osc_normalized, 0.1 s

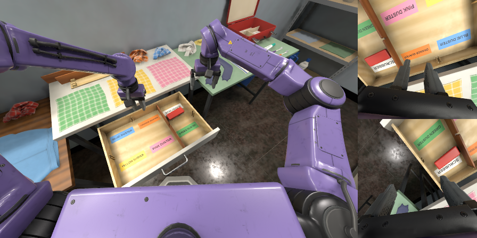R 552 -129 250, 0 0 -100, -5 100 0, 94. L 469 174 202, 0 -1 -100, 2 100 -1, 32. Base. Camera 119 -2 650, 53 -2 -85, -3 -100 0

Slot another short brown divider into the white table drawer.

[0.000, 0.000, 0.000, 0.000, 0.000, 0.000, -1.00, -0.001, 0.008, 0.006, 0.006, -0.003, -0.015, 0.33, 0.000, 0.000, 0.000]
